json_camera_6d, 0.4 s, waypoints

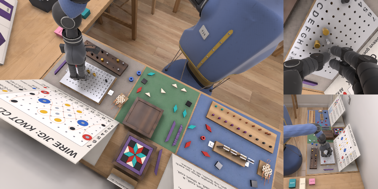R -266 -90 630, -20 52 83, 7 85 -52, 0, tips 0 -12 176, 15 8 178, -15 7 177. Base. Camera 634, 6 -34 -94
{"arm": {"position": [-0.266, -0.090, 0.630], "rotation": [0.978, 0.047, 0.203, 0.067, 0.850, -0.522], "gripper": 0.000, "thumb": [0.000, -0.012, 0.176], "index": [0.015, 0.008, 0.178], "middle": [-0.015, 0.007, 0.177]}, "base": [0.000, 0.000, 0.000]}

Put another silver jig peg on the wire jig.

{"arm": {"position": [-0.267, -0.089, 0.634], "rotation": [0.978, 0.058, 0.199, 0.056, 0.852, -0.520], "gripper": 0.000, "thumb": [0.000, -0.011, 0.175], "index": [0.015, 0.006, 0.177], "middle": [-0.015, 0.008, 0.176]}, "base": [0.000, 0.000, 0.001]}
